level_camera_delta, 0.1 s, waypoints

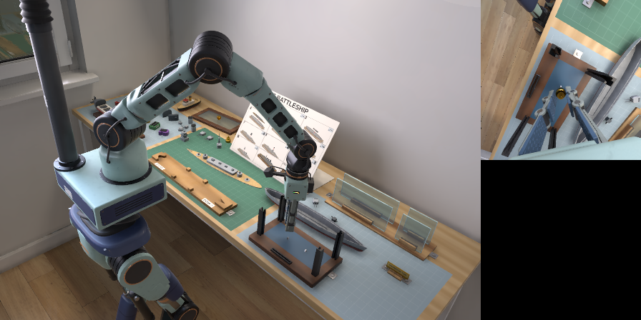R 189 845 947, 0 100 0, 7 0 100, 23. Base. Camera 936, 2 55 84, 100 -4 0

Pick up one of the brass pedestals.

R501528500500500499493 B500500500
